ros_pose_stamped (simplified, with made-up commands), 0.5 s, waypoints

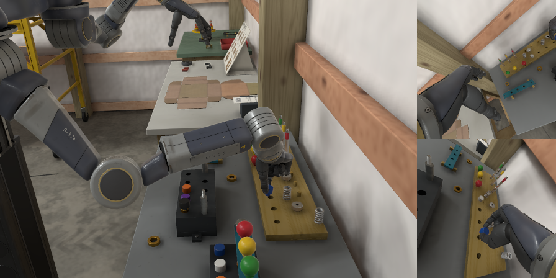R 603 -51 84, 0 0 -100, 38 93 0, 5, tips 15 32 124, 16 61 125, 6 44 65, -9 40 58, -21 40 52. L 403 354 370, 0 0 -100, -100 0 0, 96, tips 15 12 123, 21 -106 124, 4 -106 125, -13 -107 122, -28 -104 102. Base. Camera 482 -848 598, -2 90 -43, 100 1 -4
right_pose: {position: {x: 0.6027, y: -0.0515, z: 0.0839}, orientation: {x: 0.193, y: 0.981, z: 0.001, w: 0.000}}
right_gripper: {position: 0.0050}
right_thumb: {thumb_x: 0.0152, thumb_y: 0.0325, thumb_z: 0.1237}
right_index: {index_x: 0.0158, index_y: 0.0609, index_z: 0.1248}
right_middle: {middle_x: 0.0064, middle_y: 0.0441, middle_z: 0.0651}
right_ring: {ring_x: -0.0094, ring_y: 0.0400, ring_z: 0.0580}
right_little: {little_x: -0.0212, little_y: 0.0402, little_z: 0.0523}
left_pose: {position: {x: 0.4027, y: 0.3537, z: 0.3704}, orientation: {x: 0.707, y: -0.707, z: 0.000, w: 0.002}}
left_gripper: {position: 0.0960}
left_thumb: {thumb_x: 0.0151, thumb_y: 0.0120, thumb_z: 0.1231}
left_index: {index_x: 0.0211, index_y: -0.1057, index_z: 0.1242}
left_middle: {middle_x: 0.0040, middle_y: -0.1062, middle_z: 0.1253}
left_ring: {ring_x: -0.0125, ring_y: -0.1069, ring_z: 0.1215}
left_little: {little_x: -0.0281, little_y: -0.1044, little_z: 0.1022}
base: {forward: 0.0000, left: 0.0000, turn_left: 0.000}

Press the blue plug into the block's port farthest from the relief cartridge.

right_pose: {position: {x: 0.5258, y: -0.0084, z: 0.1219}, orientation: {x: 0.008, y: 1.000, z: -0.001, w: -0.001}}
right_gripper: {position: 0.0000}
right_thumb: {thumb_x: 0.0182, thumb_y: 0.0567, thumb_z: 0.1147}
right_index: {index_x: 0.0199, index_y: 0.0377, index_z: 0.1148}
right_middle: {middle_x: 0.0064, middle_y: 0.0451, middle_z: 0.0631}
right_ring: {ring_x: -0.0104, ring_y: 0.0415, ring_z: 0.0565}
right_little: {little_x: -0.0212, little_y: 0.0412, little_z: 0.0513}
left_pose: {position: {x: 0.4024, y: 0.3538, z: 0.3705}, orientation: {x: 0.707, y: -0.707, z: 0.000, w: 0.001}}
